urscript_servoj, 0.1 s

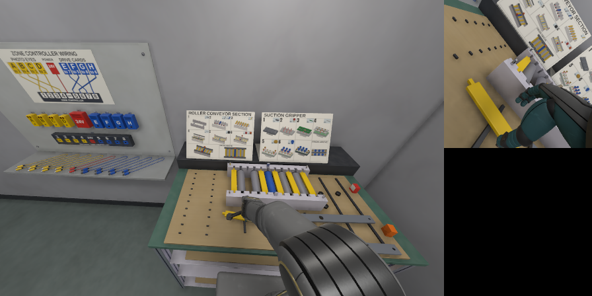R joints 70 -9 88 144 -63 8 81, 392 80 90, -2 -8 -100, 100 -1 -2, 64, tips 13 2 104, 18 76 105, 4 80 105. Torso joints 578. Base. Camera 26 164 714, 80 5 -60, 6 -100 0
servoj([1.2144, -0.1595, 1.5424, 2.5128, -1.0943, 0.1418, 1.4079])
rq_move(54)
set_thumb([0.013, 0.002, 0.104])
set_index([0.018, 0.076, 0.105])
set_middle([0.004, 0.080, 0.105])
set_torso([0.578])
set_base([0.000, 0.000, 0.0000])

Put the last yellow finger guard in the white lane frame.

servoj([1.3261, -0.1859, 1.6761, 2.4945, -1.0567, 0.1615, 1.4390])
rq_move(103)
set_thumb([0.013, 0.008, 0.104])
set_index([0.018, 0.070, 0.105])
set_middle([0.004, 0.068, 0.105])
